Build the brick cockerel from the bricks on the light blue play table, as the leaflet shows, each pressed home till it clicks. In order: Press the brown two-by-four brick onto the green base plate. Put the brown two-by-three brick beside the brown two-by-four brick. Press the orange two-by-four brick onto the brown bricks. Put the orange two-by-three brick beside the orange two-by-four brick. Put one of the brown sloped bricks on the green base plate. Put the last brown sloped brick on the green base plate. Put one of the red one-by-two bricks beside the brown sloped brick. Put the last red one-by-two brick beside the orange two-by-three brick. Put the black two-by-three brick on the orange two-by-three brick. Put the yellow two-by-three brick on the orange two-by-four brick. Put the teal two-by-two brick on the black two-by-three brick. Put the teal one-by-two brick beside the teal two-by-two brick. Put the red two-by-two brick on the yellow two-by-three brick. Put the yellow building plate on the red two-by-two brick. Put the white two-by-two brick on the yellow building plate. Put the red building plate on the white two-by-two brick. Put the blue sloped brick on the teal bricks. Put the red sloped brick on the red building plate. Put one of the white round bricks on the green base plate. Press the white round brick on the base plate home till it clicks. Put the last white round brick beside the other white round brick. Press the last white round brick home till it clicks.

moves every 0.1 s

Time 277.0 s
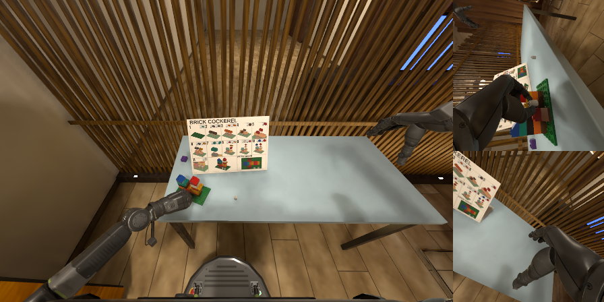C547 R619581330500600500500500600096t515488623i521606624m504606625r487607622l472604602e637539230 L457665331506568573402519490003t515466624i517441625m506455563r490459557l478459551e392618230 E500546

L510516502503494497500t502487495
L504514501501497499500r500498499
hold
Lt503482494i503517494
L499500501t504478492i504520492
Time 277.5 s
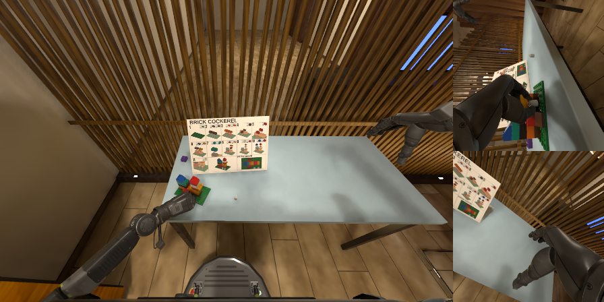C547 R619581330500600500500500600096t515488623i521606624m504606625r487607622l472604602e637539230 L459669331504567574403521486003t515466624i516441625m506455563r490457556l478458551e397621228 E500546

Lt504477491i504522491
Lt503479492i501521491
Lt503481493i501520492
Lt503482493i503518493
Lt503484494i503516494
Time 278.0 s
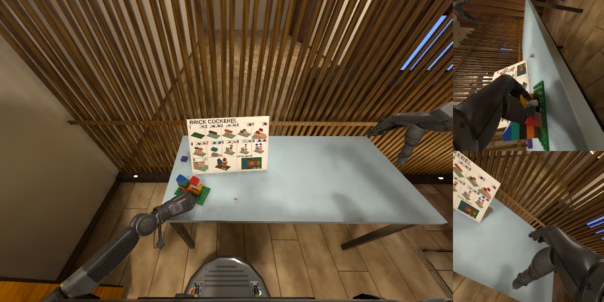C547 R619581330500600500500500600096t515488623i521606624m504606625r487607622l472604602e637539230 L459669331504567574403521486003t515466624i516441625m506455563r490457556l478458551e397621228 E500546

Lt503486495i502514495
Lt503487496i502513496
L500501501t502488496i502512496
L501504502501501498500
L501508503501501497500t502489497i502511496
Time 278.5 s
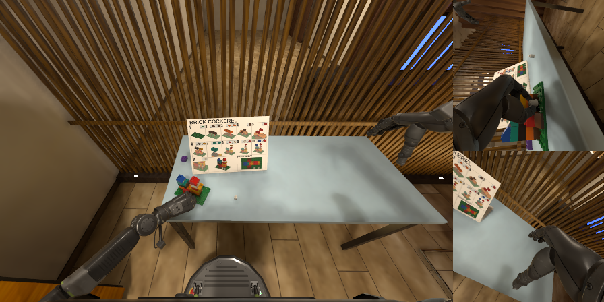C547 R619581330500600500500500600096t515488623i521606624m504606625r487607622l472604602e637539230 L459670331505566575403522487003t516466624i516440625m506455563r490457556l478458551e396621230 E500546

L499509503t501489497
L499506502i502512496
L500503501t502487496
Li502513496
L501500501t502487496i502512496
